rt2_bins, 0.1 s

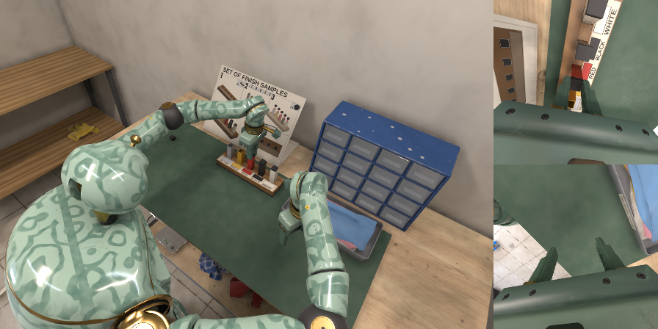R 505 -162 162, -1 0 -100, 100 0 -1, 66. L 608 212 115, 0 0 -100, -93 -37 0, 20. Base. Camera 137 -433 884, 40 57 -72, 85 -53 5

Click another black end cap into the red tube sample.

0 128 128 128 128 128 128 101 128 128 126 128 128 128 230 128 128 128
